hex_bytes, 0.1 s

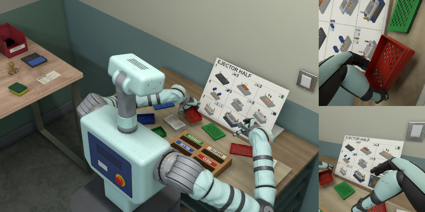R 326 1131 1277, -50 69 52, 61 -14 78, 78, tips 13 -7 104, 18 82 106, 3 86 105. L 133 1294 1603, -14 91 38, -94 0 -35, 57, tips 13 -6 105, 18 -76 106, 3 -76 105. Base. Camera 1353, -1 62 78, 100 2 0

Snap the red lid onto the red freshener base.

85485C8057FF8D480006480080080080080080080080080081E7DE76A82789A7D57A4800800800800800800800800800800800800
